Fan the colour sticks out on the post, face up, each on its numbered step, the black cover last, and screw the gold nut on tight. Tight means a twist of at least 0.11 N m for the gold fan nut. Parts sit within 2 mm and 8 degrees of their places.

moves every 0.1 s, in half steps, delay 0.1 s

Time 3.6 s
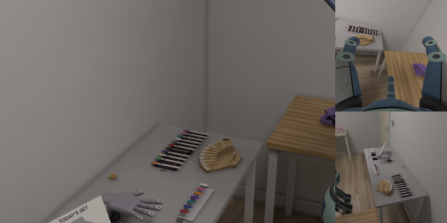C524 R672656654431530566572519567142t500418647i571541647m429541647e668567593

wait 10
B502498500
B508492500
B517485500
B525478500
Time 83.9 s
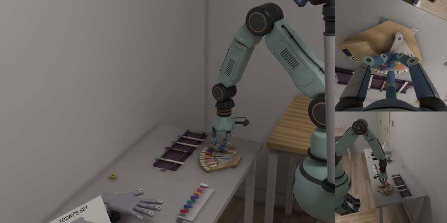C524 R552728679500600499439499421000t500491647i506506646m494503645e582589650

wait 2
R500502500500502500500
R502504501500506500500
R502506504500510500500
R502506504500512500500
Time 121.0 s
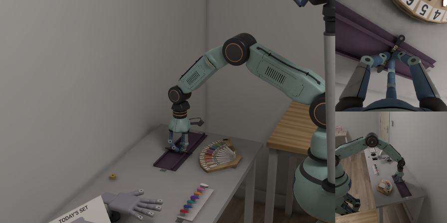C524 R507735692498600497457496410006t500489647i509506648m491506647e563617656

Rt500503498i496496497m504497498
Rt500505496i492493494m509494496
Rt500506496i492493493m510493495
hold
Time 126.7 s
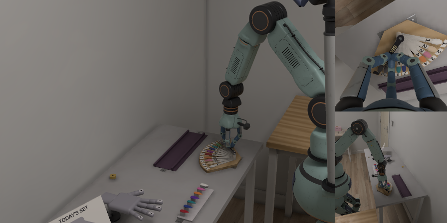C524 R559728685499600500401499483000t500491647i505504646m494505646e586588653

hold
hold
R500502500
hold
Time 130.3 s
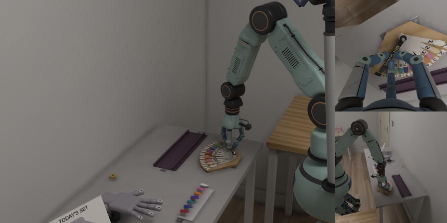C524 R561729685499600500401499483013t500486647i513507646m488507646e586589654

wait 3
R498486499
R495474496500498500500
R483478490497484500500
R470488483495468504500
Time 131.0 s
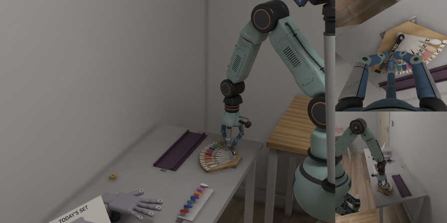C524 R560725684499600500402499481013t500486647i513507646m487507646e587587652

R466496482494458505500
R467498484494454505500
R472500484494454505500
R473500486494452508500
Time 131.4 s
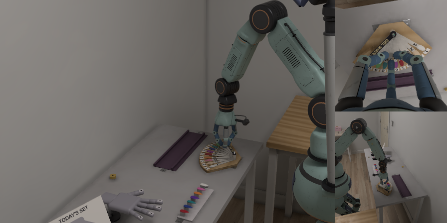C524 R554724681497600495411496455013t500486647i513507646m487507646e586587651

R473500486492452507500
R473500486494454505500
R473500486494454505500
R473500486494452505500
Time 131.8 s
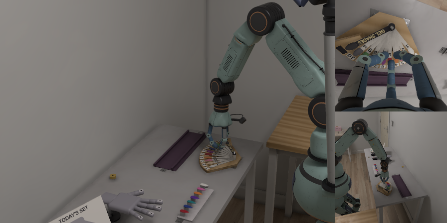C524 R547724677496599489436489424013t500486647i513507646m487507646e584589651

R473500486495452506500
R473500486494452508500
R469502485492454507500
R470506483494456505500
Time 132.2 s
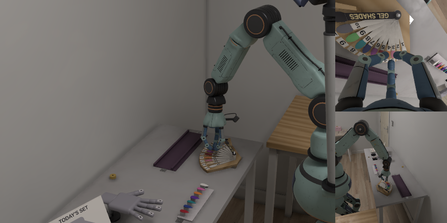C524 R541724674496598483468483407013t500486647i513507646m487507646e581591651

R473516486495462504500
R480524490496472502500
R489528495498484503500
R497524498
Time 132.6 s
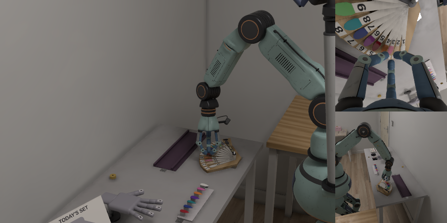C524 R536728671499598479493479402013t500486647i513507646m487507646e576595651

hold
R500504500
hold
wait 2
R500504500
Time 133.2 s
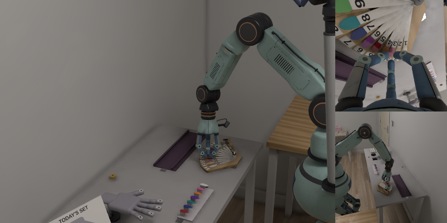C524 R536731671498598479494479402013t500486647i513507646m487507646e575598652

R500506500
R500506500
R500504500
R500504500
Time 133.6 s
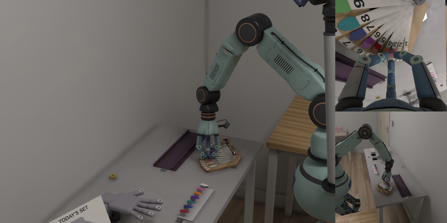C524 R536732671498598479494479402013t500486647i513507646m487507646e574598653

R500504500
R500506500
R498506499
R500498500
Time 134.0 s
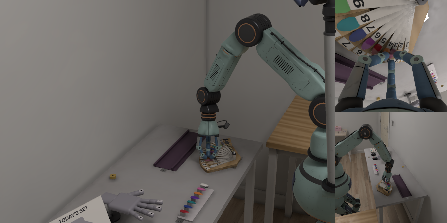C524 R536733671498598479494479402012t500487646i513507646m487507646e574599653

Rt500498501
R500500500
hold
hold
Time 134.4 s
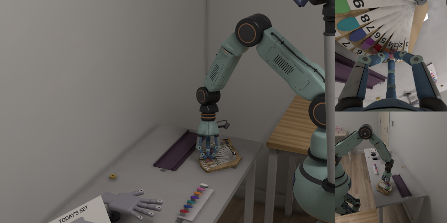C524 R536733671498598479494479402013t500486647i513507646m487507646e574599653

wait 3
R499502502
hold
R500502503
R500502503
R500502503
R500502503t500498501
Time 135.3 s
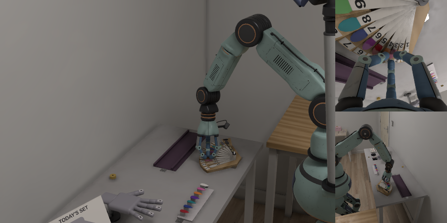C524 R536733671498598479494479402012t500487646i513507646m487507646e574599653

R500502503501500498500
R500502503
R500502503t500497501
R500500503
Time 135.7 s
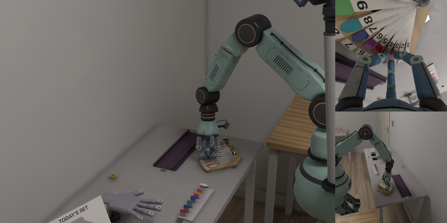C524 R536733672499598480493480402012t500487646i513507646m487507646e574599653

R500496503t500496502
R499492502
R500490500t500499500
R500490500t500501499
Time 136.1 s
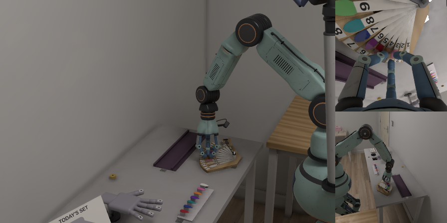C524 R536732672499598480494480402014t500483648i513507646m487507646e574599653

R500494500t500502499
hold
hold
R500488500
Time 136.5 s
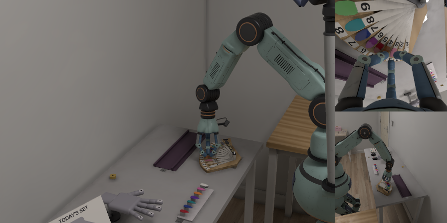C524 R536731672499598480494480402013t500485647i513507646m487507646e575598653

R498474499502500501500t500494500i505503500m495503500
R495456496509504504500t500487500i512507500m488506500
R489442495516506509500t500488500m489506500
R480442490524508515500
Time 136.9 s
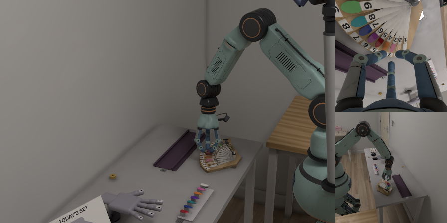C524 R535723672496599484492484402030t500476647i519511646m481511646e577593650

R469452488529510518500
R465468487529512521500
R462478487528512526500
R456482485522510524500
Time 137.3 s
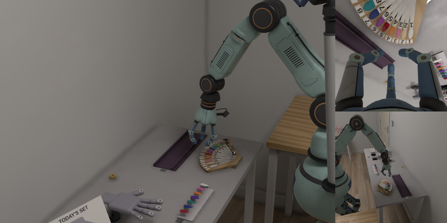C524 R528714670481598506485503401040t500472647i524514647m476514647e583583640

R452482485515508521500
R452484487507508515500
R461486489500506510500
R473490493498504506500
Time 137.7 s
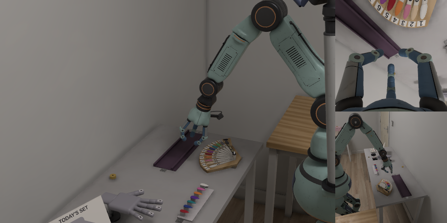C524 R517710667469594516478509403040t500472647i524514647m476514647e583581634

R484492495
R491498499
hold
R500500500
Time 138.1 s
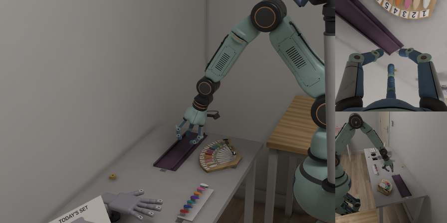C524 R514709666467593516477508403040t500472647i524514647m476514647e582581633

hold
hold
B502503500
B504508500
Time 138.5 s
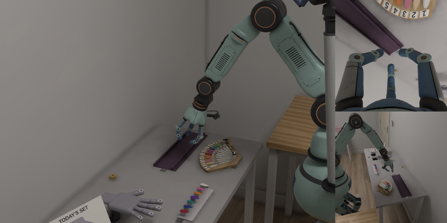C524 R514709666467593516477508403040t500472647i524514647m476514647e582581633

B508514500
B511519500
B514523500
B515527501
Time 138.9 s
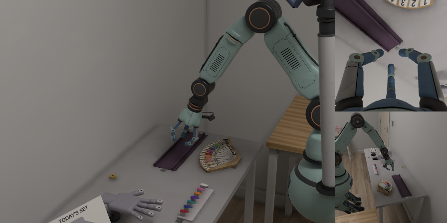C524 R507709662467593516477508403040t500472647i524514647m476514647e577581630

B517531501
B519534500
B520535500
B520535501
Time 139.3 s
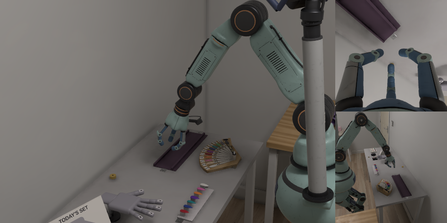C524 R494709653467593516477508403040t500472647i524514647m476514647e564581622

B521535501
B520534500
B519533500
B517530500
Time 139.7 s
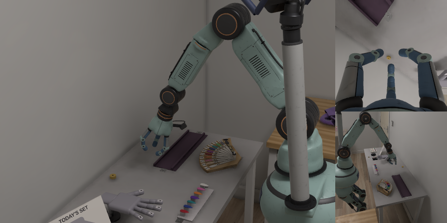C524 R480709645467593516477508403040t500472647i524514647m476514647e549581612

B515526501
B513523501
B510518500
B507513500
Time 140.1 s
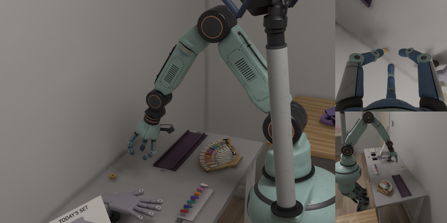C524 R469709637467593516477508403040t500472647i524514647m476514647e537581605

B504507500
hold
hold
hold
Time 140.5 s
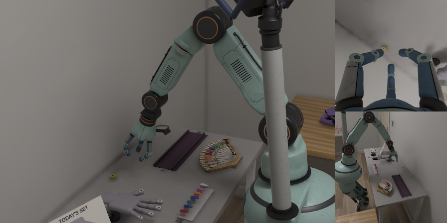C524 R465709635467593516477508403040t500472647i524514647m476514647e534581602

hold
hold
R492506504496502492500
R481514509492504484500
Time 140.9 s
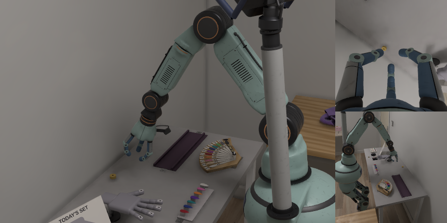C524 R465709635468593515477508403040t500472647i524514647m476514647e534581603

R465528514490506480500
R454540518487508478500
R442552525483512475500
R434558529485516474500
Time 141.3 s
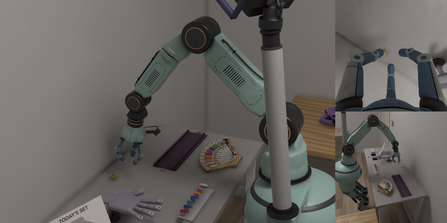C524 R458716638484598508473503404040t500472647i524514647m476514647e525590607

R435556527488516479500
R442548525493514485500
R453540520496510492500
R461532516
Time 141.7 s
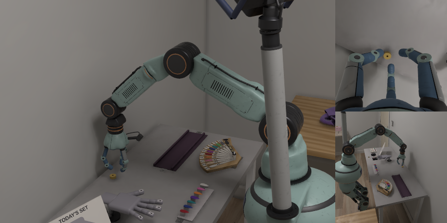C524 R445728644500600500462500407040t500472647i524514647m476514647e510612613

R473522513500502500500
R485514507
R493506502
hold
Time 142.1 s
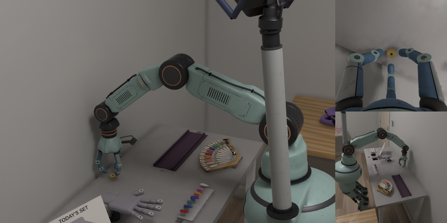C524 R440732646501600500461500408040t500472647i524514647m476514647e506622615

hold
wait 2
R500502500t500502499i497498499m503498499
R498504499t500506498i493496497m507496497
R498508499t500502500i498499500m502499500
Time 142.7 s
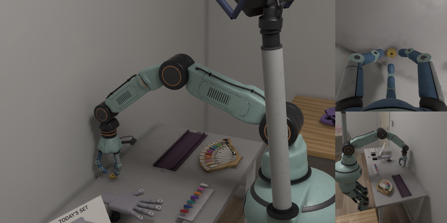C524 R440732646500600500461500408039t500472646i524514646m476514646e506622615

R498510499500502500500t500503499i496498499m504498499
R500510500t500499501i501500501m499500501
R500510500t500498501i502501501m498501501
R500510500t500498501
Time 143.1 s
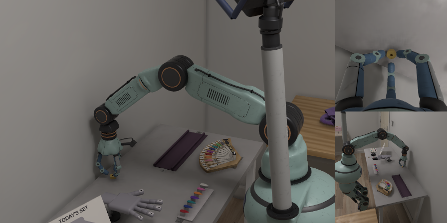C524 R440735646500600500460500408031t500476646i520511645m480511645e506624615

R498510499
R498508499
R500510500
R500510500
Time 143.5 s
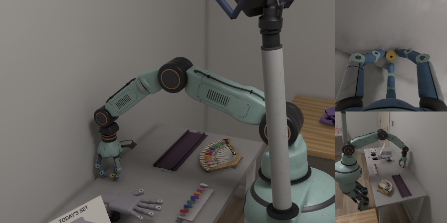C524 R440736646500600500460500408035t500474646i522513646m478512646e505625615

R500508500
R500504500
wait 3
Rt500504500i496498500m504498500
hold
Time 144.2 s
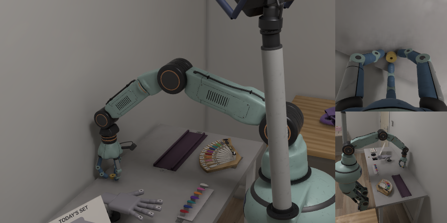C524 R440738646500600500460500408035t500474646i522513646m478512646e505626615

Rt500505500i496498500m504498500
Rt500504500i496498500m504498500
Rt500504500i496498500m504498500
Rt500505500i496498500m504498500
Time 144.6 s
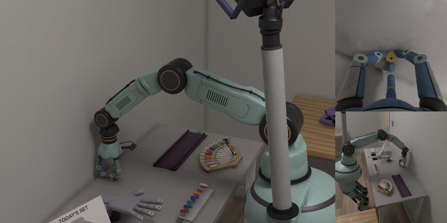C524 R440738646500600500460500408025t500480646i518510646m482510646e505626615

Rt500499500i501500500m502499500
R500502500t500505498i493496497m506496497
Rt500510495i486492493m513492493
Ri487492493m512493493
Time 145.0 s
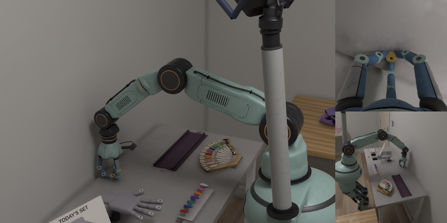C524 R440738646500600500460500408022t500481647i517510647m484509647e505626615

Rm512494494
hold
Rm512495494
hold
hold
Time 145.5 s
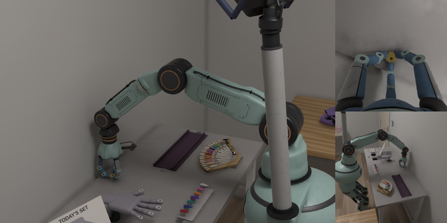C524 R440738646500600500460500408020t500482646i516510646m485508646e505626615

R503486500
R503470500
R506442502502500504500
R515418503504500508500
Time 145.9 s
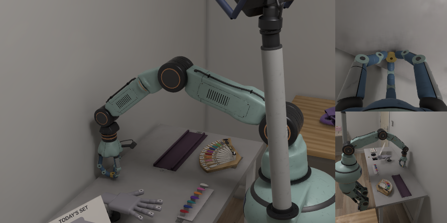C524 R440735646500600500460500408020t500482646i516509646m485508646e506624615

R536402512512500521500
R562400521520500534500
R591420532523498539500t500510496i488491493m513495494
R611452542527498535500t500509496i489492494m512496495
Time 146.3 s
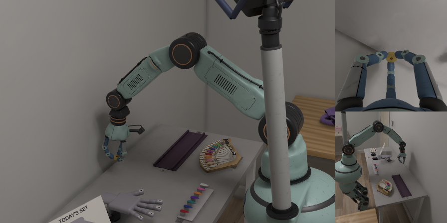C524 R445718648488599507460501408020t500482646i516509646m485508646e518600612

R618480545521500518500
R620494546515500503500i487492493m512495494
R623500546509500492500t500511495i485491492m514493493
R624500541505500484500t500512494i484490490m515492491
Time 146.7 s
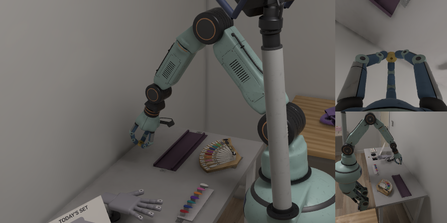C524 R468708657468592523460509409020t500482646i516509646m485509646e536583611

R627502534503500482500t500513494i483489490m516492491
R627502529500500483500
R629500523500500483500
R630500519499500482500
